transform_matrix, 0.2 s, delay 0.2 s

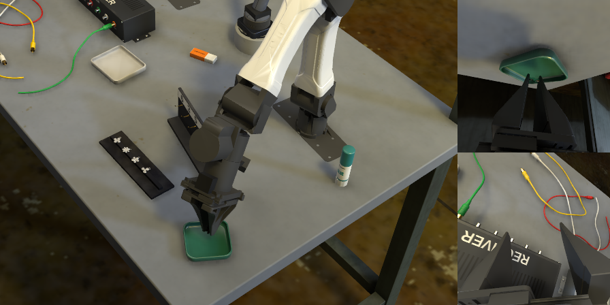R 301 -304 963, 72 9 -69, 54 -69 48, 75. L 403 438 881, 52 27 -81, -39 92 6, 14. Camera 895 1149 1985, -41 -56 -72, -84 55 5
right matrix: 0.430 0.543 0.721 0.301 0.722 -0.687 0.086 -0.304 0.542 0.484 -0.687 0.963; gripper: 0.075
left matrix: -0.757 -0.394 0.522 0.403 -0.290 0.917 0.273 0.438 -0.586 0.056 -0.808 0.881; gripper: 0.014

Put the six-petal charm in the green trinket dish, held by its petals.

right matrix: 0.431 0.542 0.721 0.301 0.722 -0.687 0.086 -0.304 0.542 0.484 -0.687 0.963
left matrix: -0.753 -0.396 0.526 0.407 -0.289 0.917 0.276 0.441 -0.591 0.055 -0.805 0.868; gripper: 0.013
